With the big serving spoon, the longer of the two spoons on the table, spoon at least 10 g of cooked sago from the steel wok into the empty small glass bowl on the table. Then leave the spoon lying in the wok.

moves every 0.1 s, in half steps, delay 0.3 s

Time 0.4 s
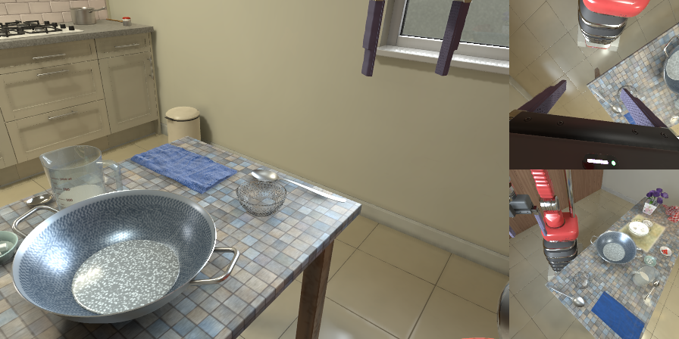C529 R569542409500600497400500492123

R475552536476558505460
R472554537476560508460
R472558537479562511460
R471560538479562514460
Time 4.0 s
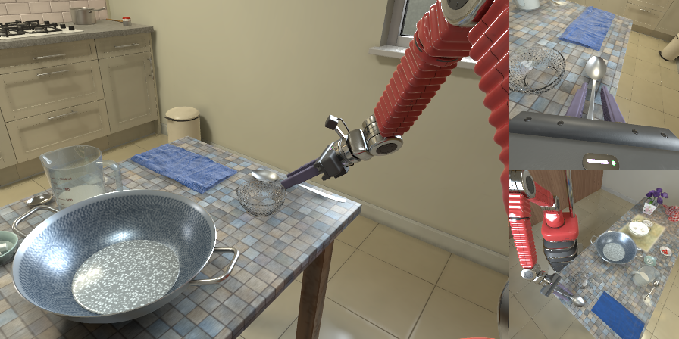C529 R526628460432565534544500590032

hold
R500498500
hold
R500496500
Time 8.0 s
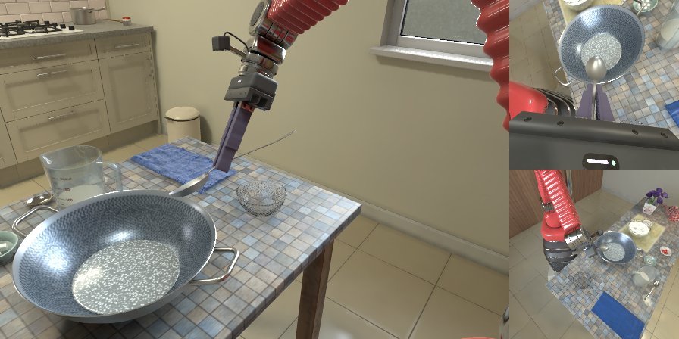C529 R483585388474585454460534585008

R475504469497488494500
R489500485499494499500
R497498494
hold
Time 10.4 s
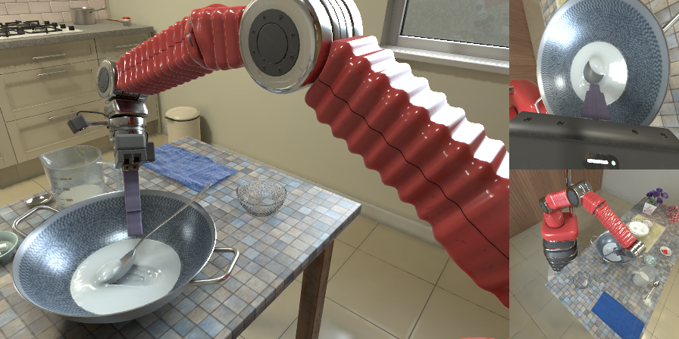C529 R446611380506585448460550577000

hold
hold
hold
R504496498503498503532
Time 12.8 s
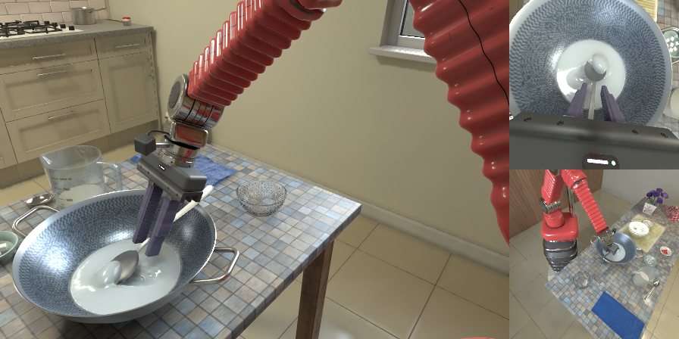C529 R454616378465591477429490569032

hold
hold
hold
hold
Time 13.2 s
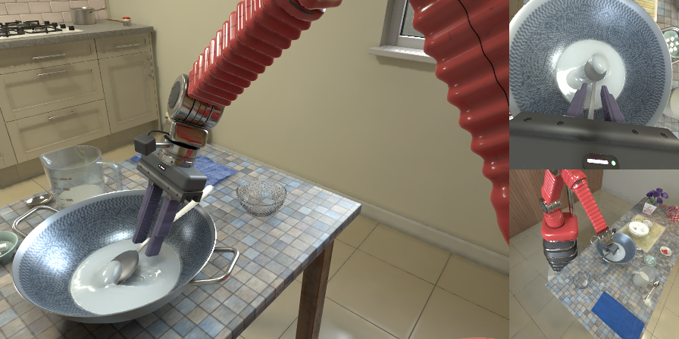C529 R454616378465591477429490569031

hold
hold
R501496499498502496500
R503494500495504490500
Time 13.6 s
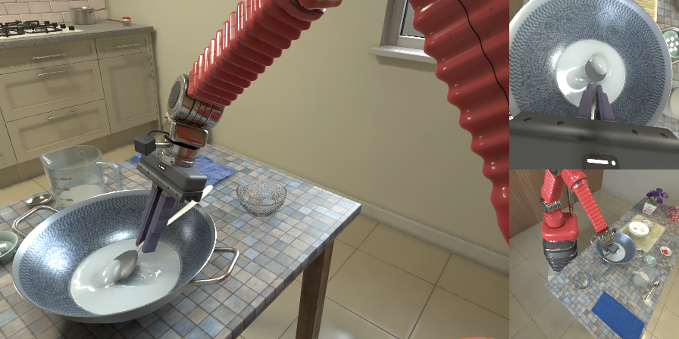C529 R454616378465591477429490569009

R501492501492504482500
R501490501487506472500
R504488501484508467500
R503488503483510465500
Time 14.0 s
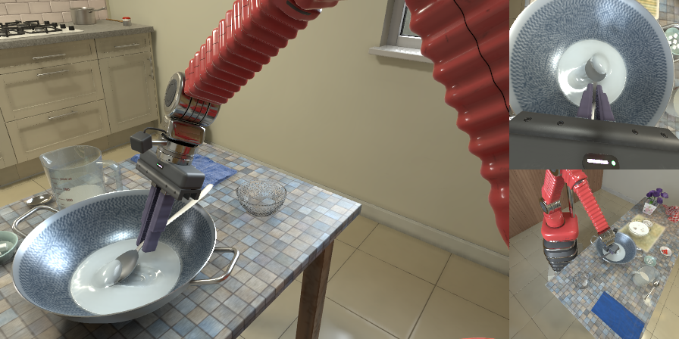C529 R454616378471592475430497571008

R503488503484510467500
R506490503486508465500
R506490503486508465500
R506492503483508465500
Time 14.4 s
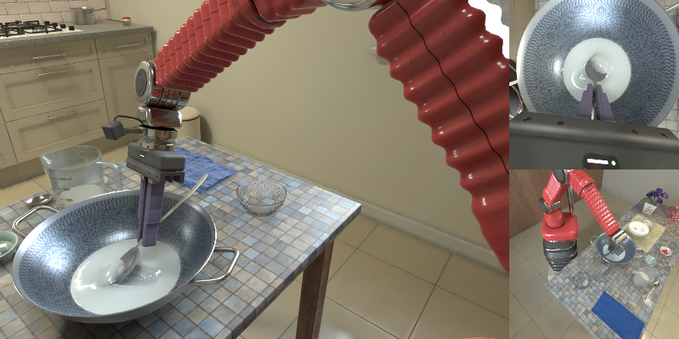C529 R455613378496593464439526575008

R503492503484508467500
R500494503486508468500
R476498500489506482500
R443504497493502505500
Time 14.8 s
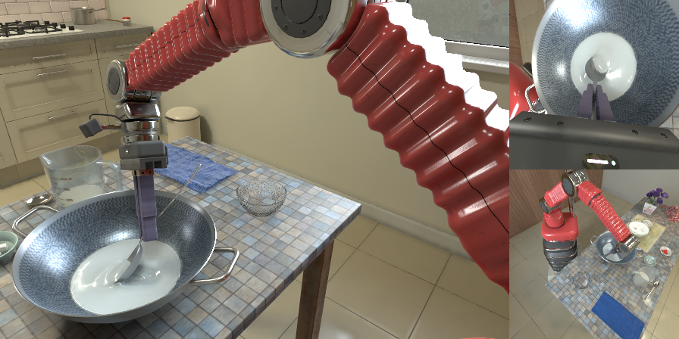C529 R456612379514588455451546574008

R426506495498502523500
R432502497499502534500
R448494498499502540500
R463486499499500540500
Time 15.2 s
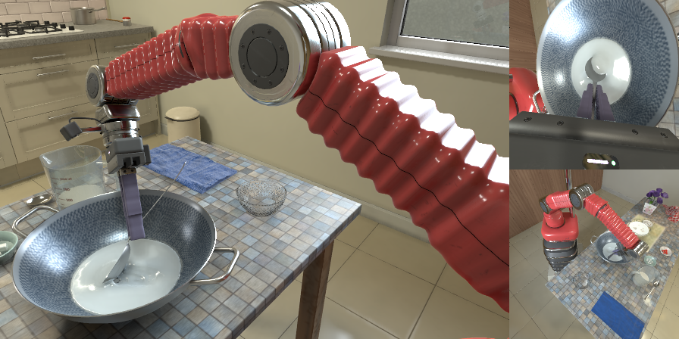C529 R446613379514585449453551572008

R476484500499500540500
R482484499498500541500
R484480499498500541500
R487474499499500540500
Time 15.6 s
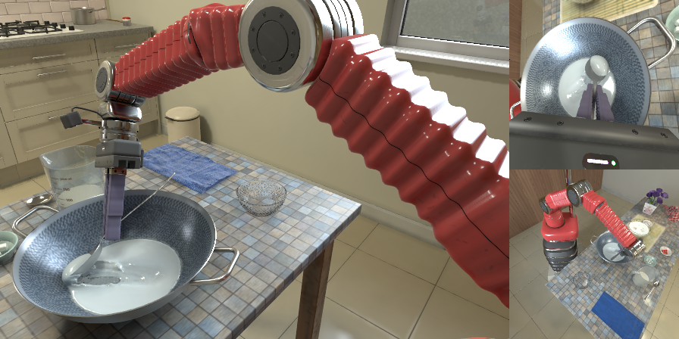C529 R438611379490585448441536572008

R491468498497500538500
R500460500497500538500
R507456501500500538500
R516456501502500540500
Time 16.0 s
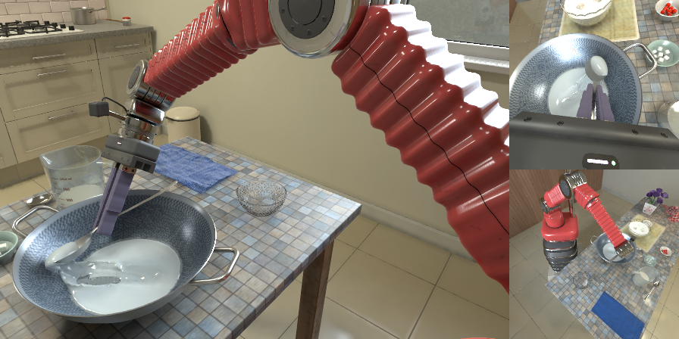C529 R435607378465578447432518571008

R521462500503500538500
R526466502506500538500
R524472500508498532500
R518478501507498525500
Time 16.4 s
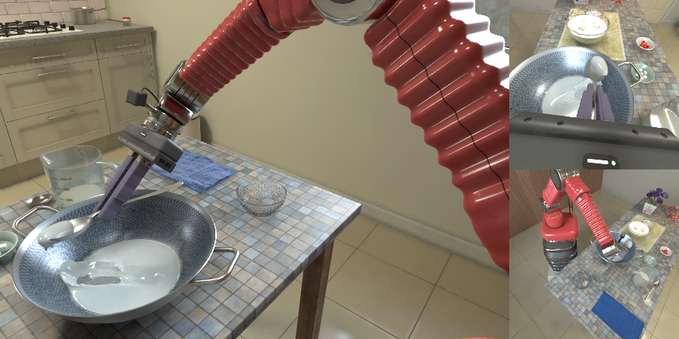C529 R437598379444565448430497572008

R511484502502498515500
hold
hold
R501498499501500501500
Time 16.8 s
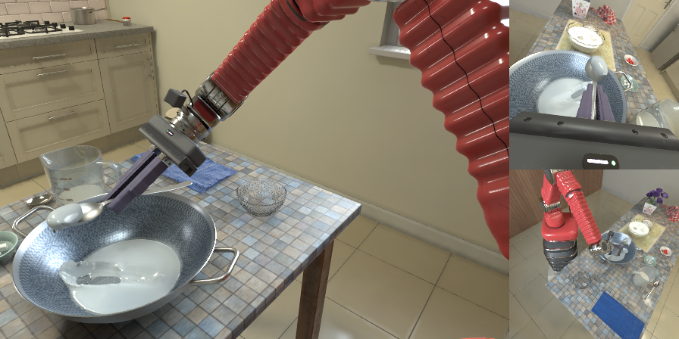C529 R442594379433555451432480571008

hold
hold
hold
hold
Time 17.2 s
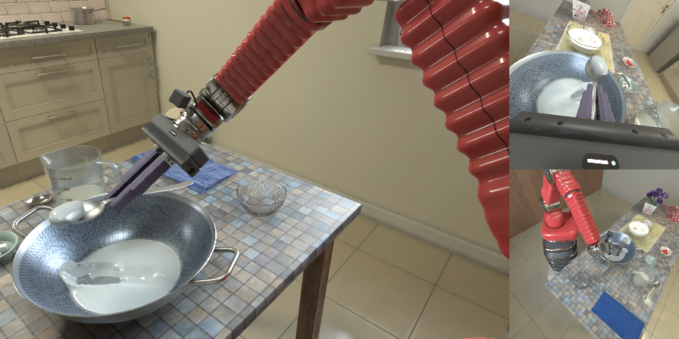C529 R442594379432555451432479570008

R504496504
R513496512
R531496526
R547496540
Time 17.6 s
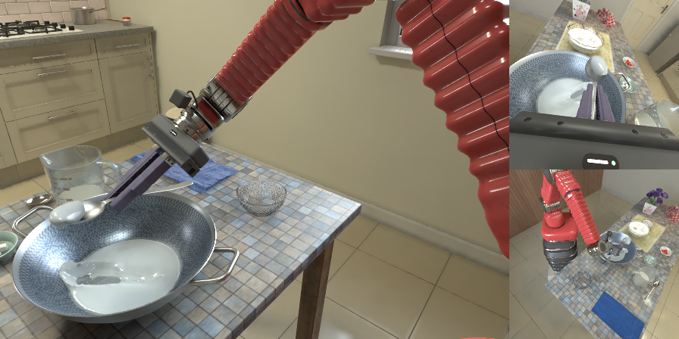C529 R442594380432555451432479570008

R559494551
R566494555
R569494558
R568496559
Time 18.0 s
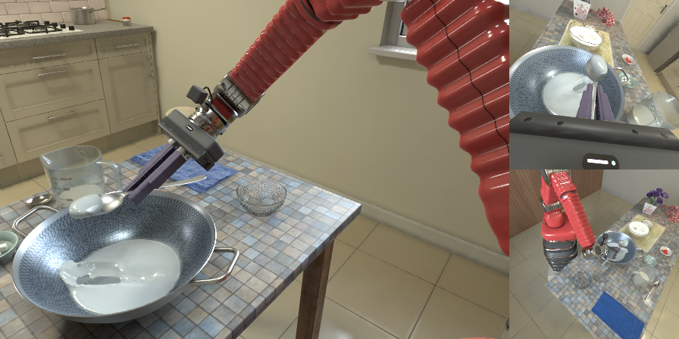C529 R451593388432555451432479571008

R566496558
R566498558
R566498558
R568498559
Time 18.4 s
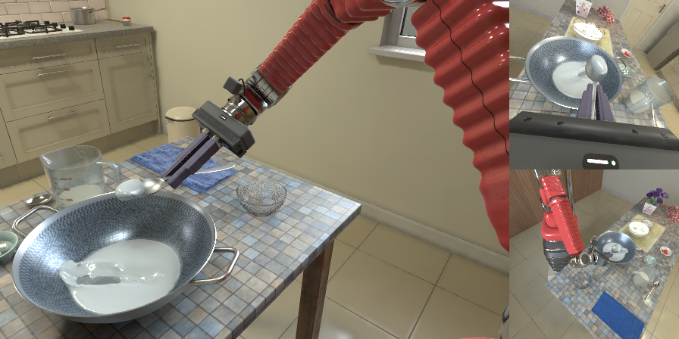C529 R466593400432555451432479570008

R568500559
R569502558
R571504559
R572504563
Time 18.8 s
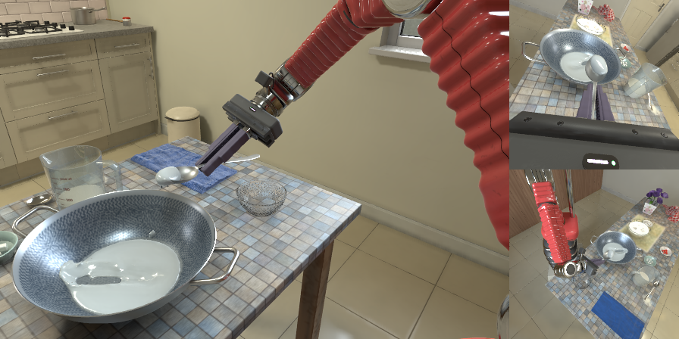C529 R480593413432555451432479570008

R577508567
R579510570
R581512569
R581514569
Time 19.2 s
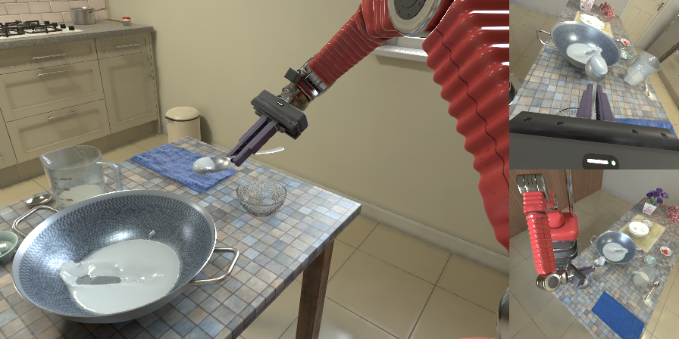C529 R496595427432555451432479570008

R579516570
R575518566501500501500
R561516558512498505500
R543514548522494509500
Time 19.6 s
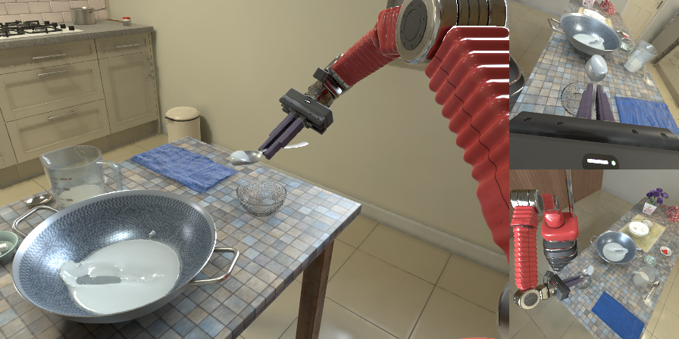C529 R514598442433555451432480570008

R518508533533490517500
R498504523546486523500
R489500515552484526500
R489496509554484527500
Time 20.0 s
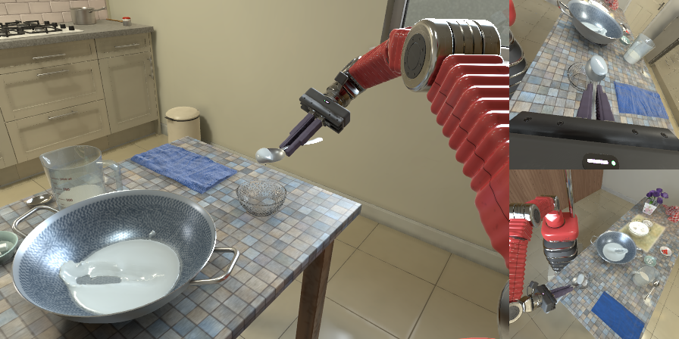C529 R523602453430557456431465563008

R489494506554484527500
R489492503554484527500
R490492499554484527500
R493490496554484527500
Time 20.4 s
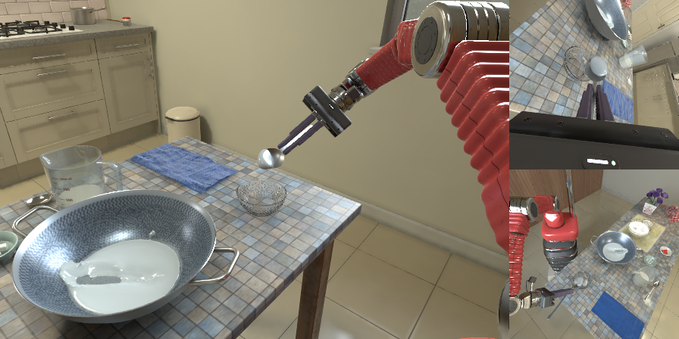C529 R521602456422556472437428529008

R494490495554482527500
R497490492554482527500
R498490487552482526500
R499490486552484526500
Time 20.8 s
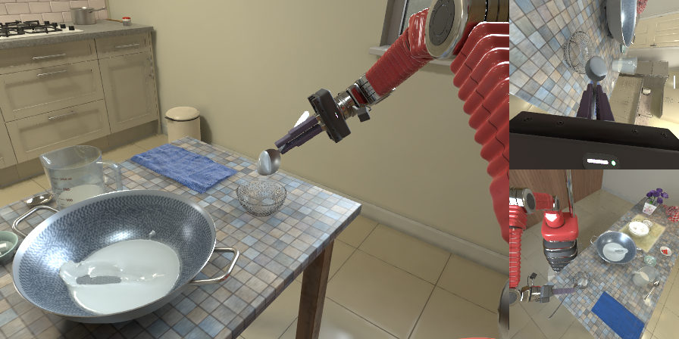C529 R519601455414549483453413490008

R501492484554484527500
R502492480554482527500
R503492479554482527500
R506492476554482527500
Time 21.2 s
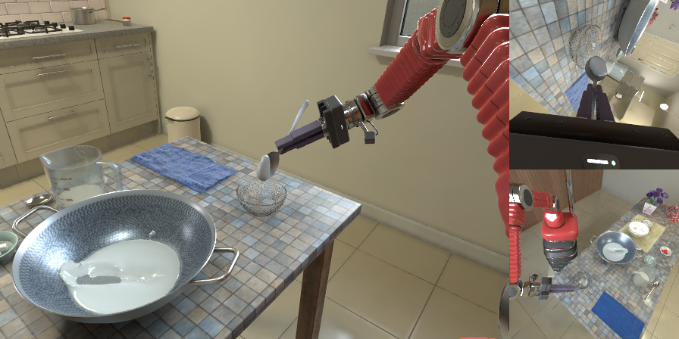C529 R519600452407536489473417451008

R509496476552482526500
R507498474553482525500
R509500473553482525500
R510500474552482523500
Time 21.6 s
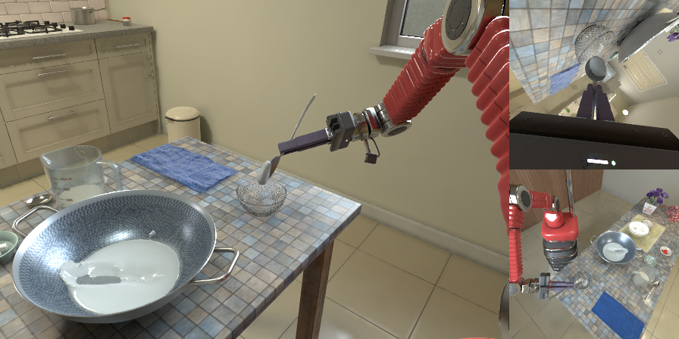C529 R520599447403522488496440420008

R510502477548484525500
R510502480541486527500
R511504485526490521500
R505490491513494512500
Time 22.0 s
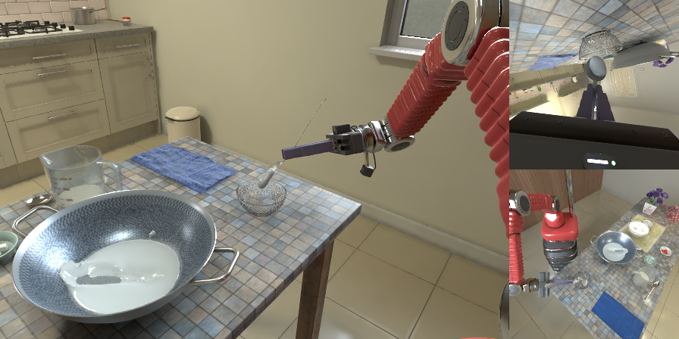C529 R522599442402512483513471405008

R503422494510496504500
R500368494513496498500
R500460492513496498500
R498608493510496501500
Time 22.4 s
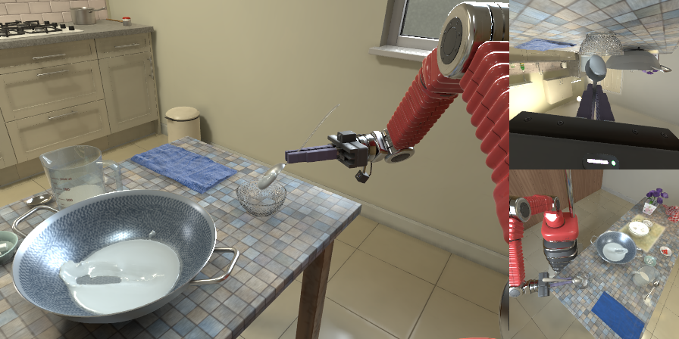C529 R524590440402505479520488403008

R500602494509496505500
R503452494511496502500
R503368494511498500500
R503472494510498501500
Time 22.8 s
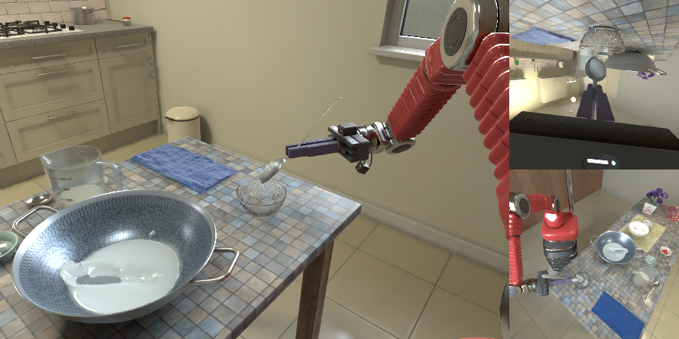C529 R523600439403505477523495403008

R503612494507496507500
R504604496506496511500
R504452496507498510500
R505370494510496507500
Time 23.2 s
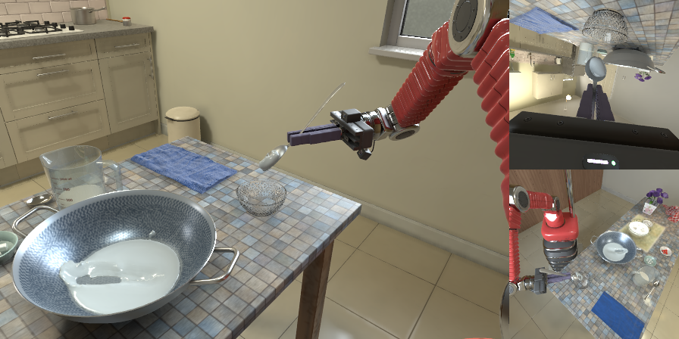C529 R524596438403506475525503403008

R505470494507496507500
R504604498503496511500
R504622498502498513500
R503492497
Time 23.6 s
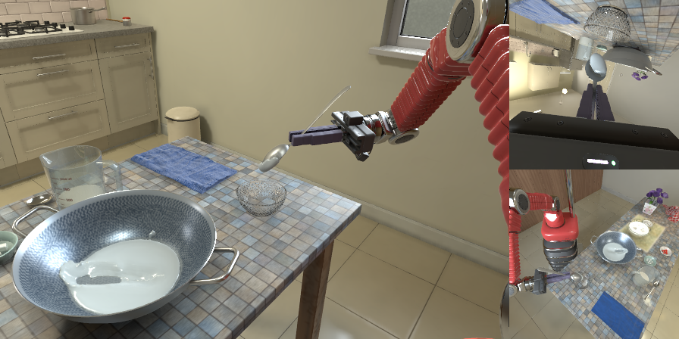C529 R525588437404503473527511404008

R501366499
R500410497
R499560499
R500616500
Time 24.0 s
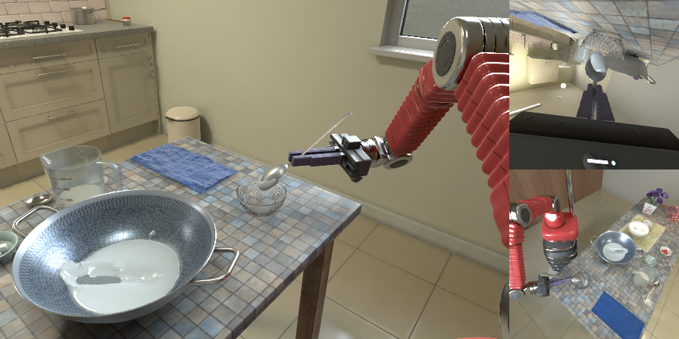C529 R526589437404497472527513405008

R500566497
hold
R500498500
hold
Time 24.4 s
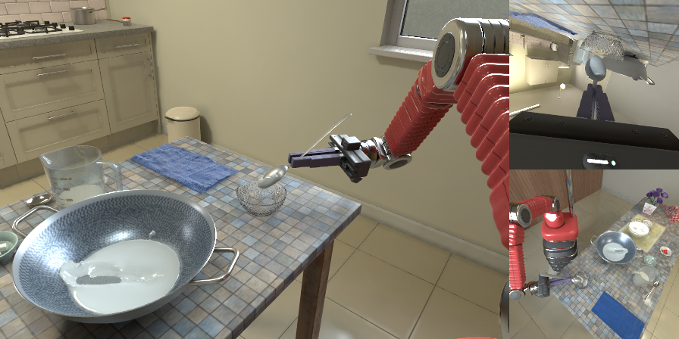C529 R526602437404497472527513405008

hold
hold
hold
hold
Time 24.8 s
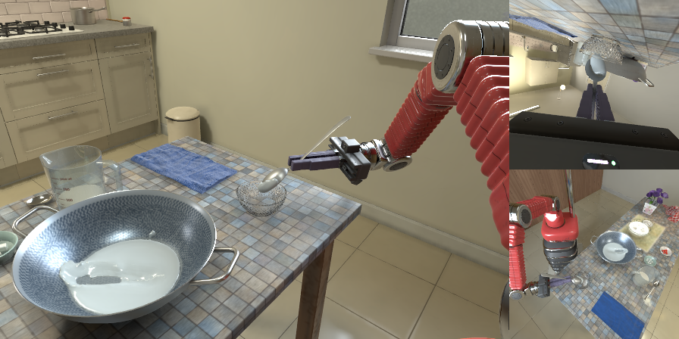C529 R526602437404498472527513405008

hold
hold
hold
hold
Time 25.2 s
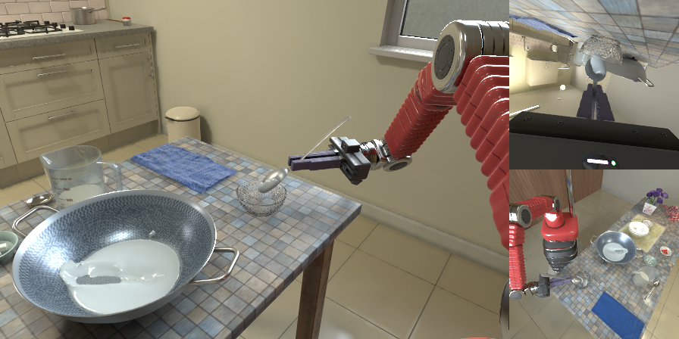C529 R526602437404498472527513405008

hold
R494416497
R489362498
R487462496
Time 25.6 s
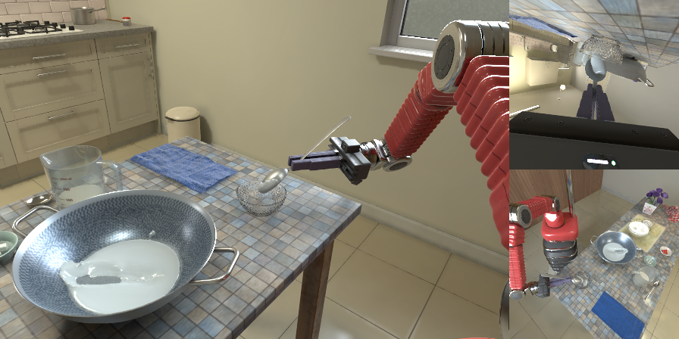C529 R526602437404498472527513405008

R489614498
R491602498
R496456499
R499360499
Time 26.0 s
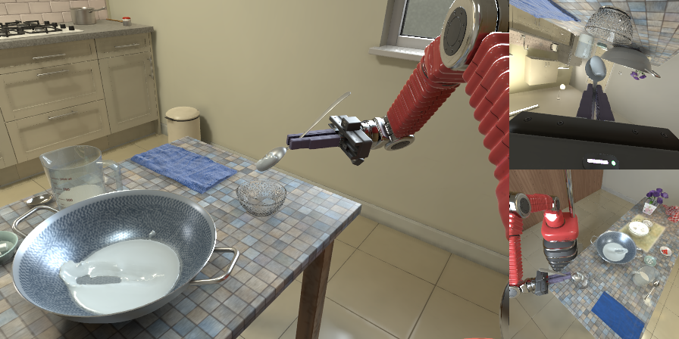C529 R523602437404497472528512405008

R500454497
R501592499
R500610500
R500546497
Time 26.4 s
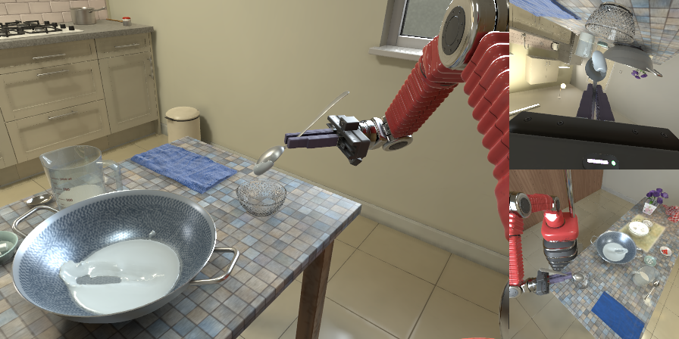C529 R522588437404499472527513405008

R500504497501500499500
hold
hold
hold
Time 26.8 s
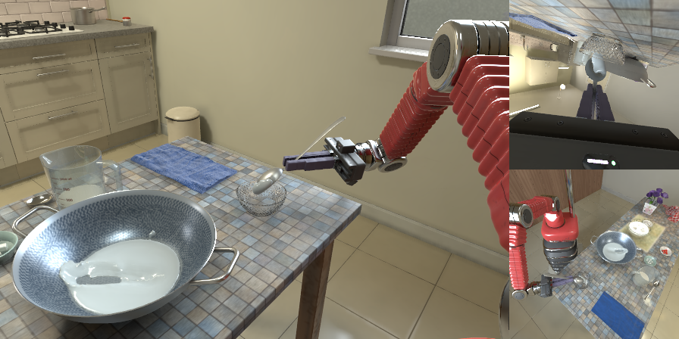C529 R522602437404497472527513405008

hold
hold
hold
hold
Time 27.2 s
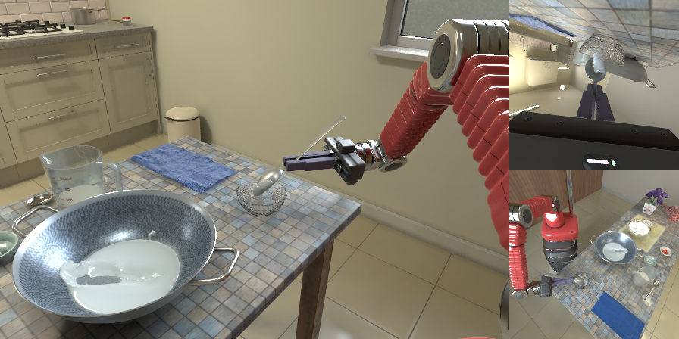C529 R522602437404497472528513405008

hold
hold
hold
hold
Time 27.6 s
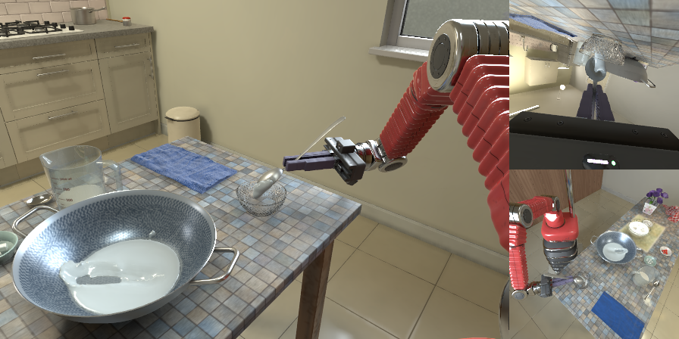C529 R522602437404497472528513405008

hold
hold
hold
hold
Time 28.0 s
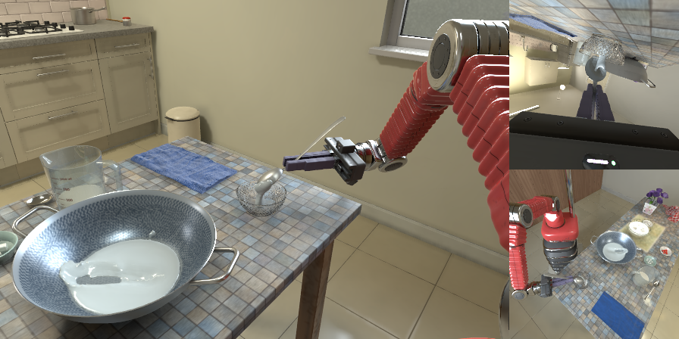C529 R522602437404497472528513405008

hold
hold
hold
hold
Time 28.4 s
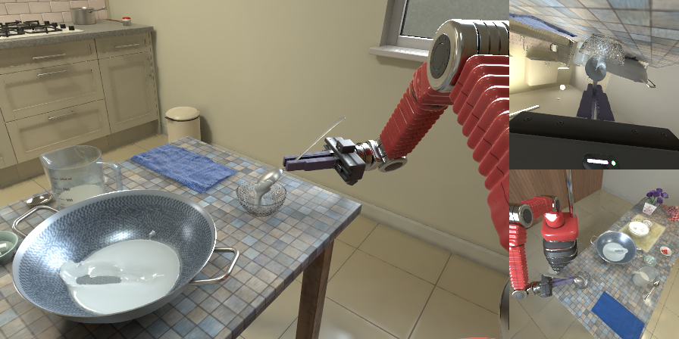C529 R522602437404497472528513405008

hold
hold
hold
hold
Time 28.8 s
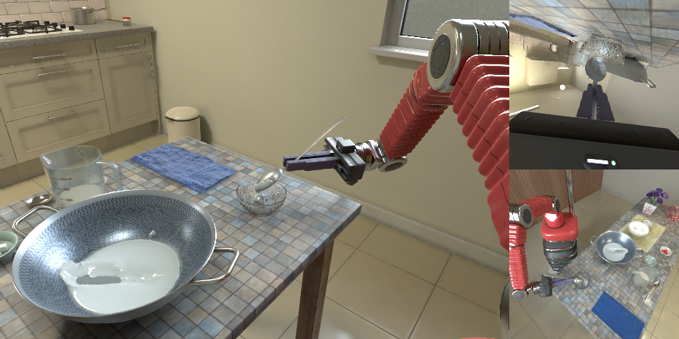C529 R522602437404497472528513405008

hold
hold
hold
hold
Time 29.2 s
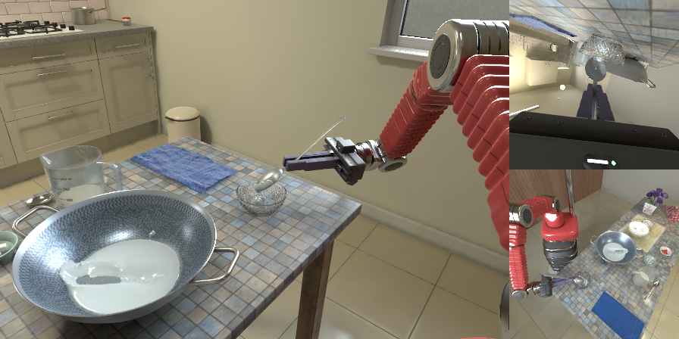C529 R522602437404497472528513405008

hold
hold
hold
hold
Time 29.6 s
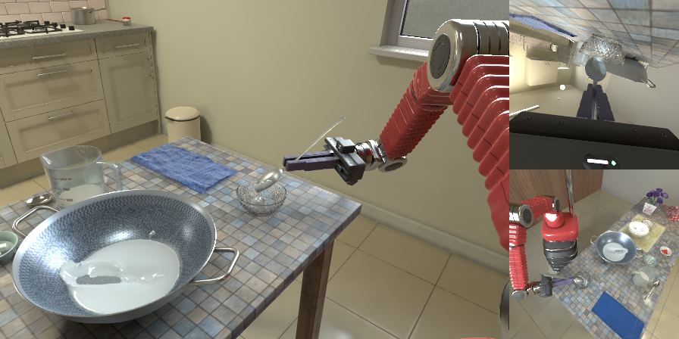C529 R522602437404497472528513405008

hold
hold
hold
R499492499503500497500
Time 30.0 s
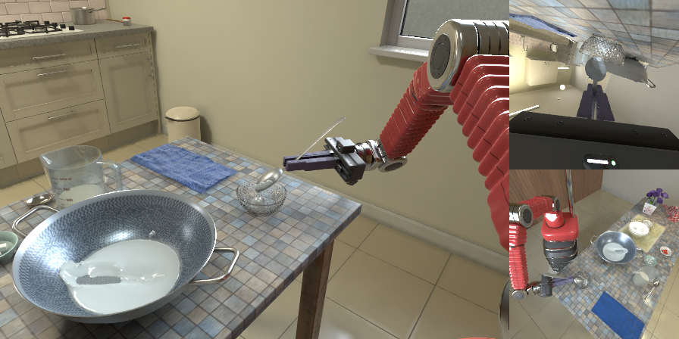C529 R522602437404497472528513405008

R494488497507498490500
R483474492514496475500
R474462487521496462500
R468450482526494454500
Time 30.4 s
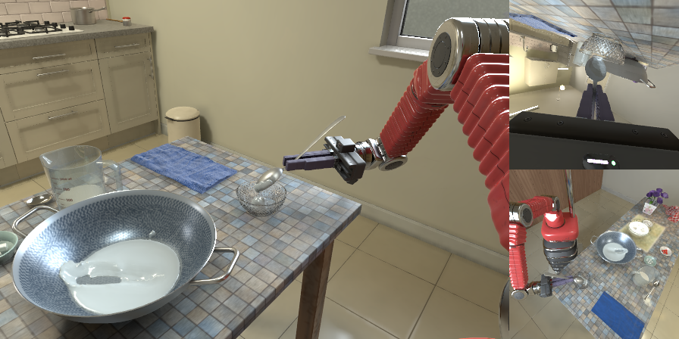C529 R522601437404501471528514405008

R464446480528494449500
R462442479529494448500
R459440476530494449500
R458438475530494449500
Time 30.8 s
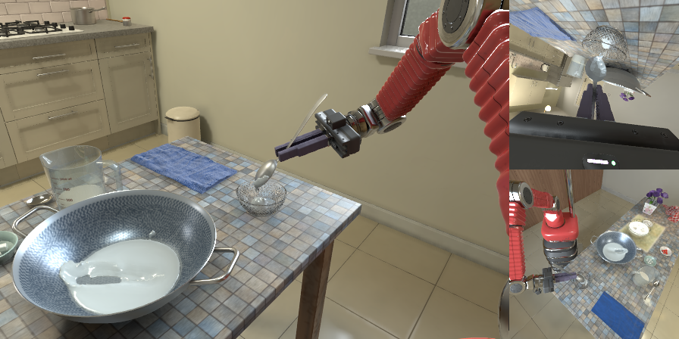C529 R515592433411536471538520409008

R458438475529494448500
R455444469528494449500
R450450463525494455500
R443462450522494464500
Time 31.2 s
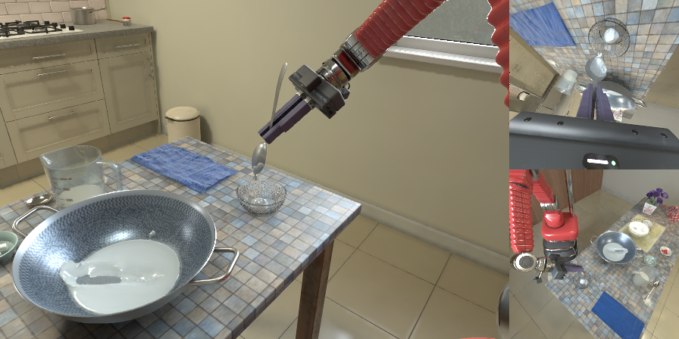C529 R506580428434573480550522416008

R436474439519496471500
R432484432514498475500
R429488429513496477500
R430494428512496475500
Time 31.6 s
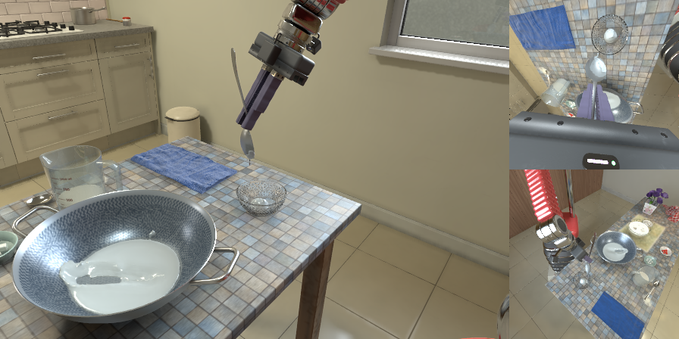C529 R494572418459591492559520422008

R430498428512498475500
R430504428513498477500
R430510428514496475500
R430514428514496475500
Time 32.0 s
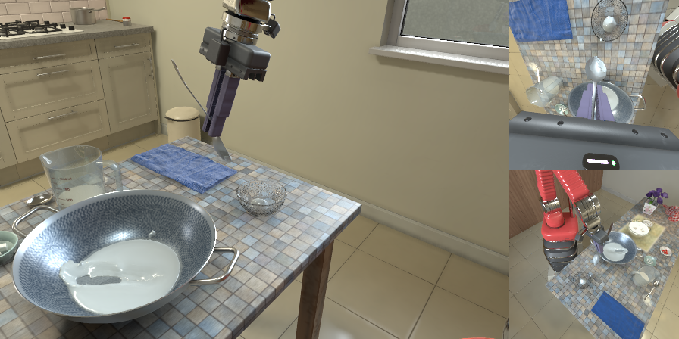C529 R477571401479598502565515425008

R432520429513496477500
R435524429513496477500
R436530431512498475500
R436534431513498477500
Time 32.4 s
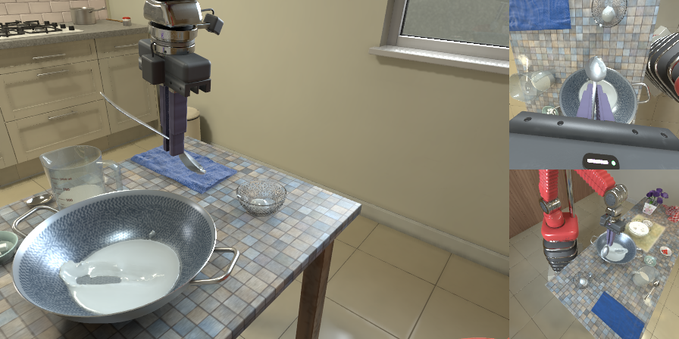C529 R463575386497599513569511429008

R438540432513496477500
R441544435513496477500
R442548439513498477500
R454556450512498481500
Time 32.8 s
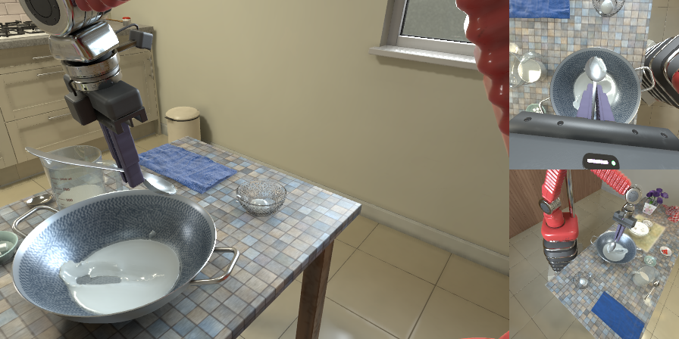C529 R451582373513597522572506431008

R469564463508498486500
R487574485
R501580501
R509574511
